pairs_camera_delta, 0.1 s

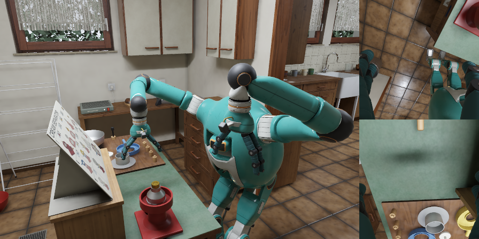R -173 157 1091, 2 95 30, -92 13 -37, 126, tips 0 -87 138, 12 86 139, -12 86 140. L 161 113 687, 1 95 33, -68 -23 70, 126, tips 0 75 145, 12 -74 147, -12 -74 147. Base. Camera 685, -1 -95 -32

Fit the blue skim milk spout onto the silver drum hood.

R: position x=-21 y=-5 z=+59 rotation rx=+0.4 ry=+0.0 rz=-0.1 thumb thumb_x=+0 thumb_y=+0 thumb_z=+0 index index_x=+0 index_y=+0 index_z=+0 middle middle_x=+0 middle_y=+0 middle_z=+0 | L: position x=+0 y=+0 z=+0 rotation rx=+0.0 ry=+0.0 rz=-0.1
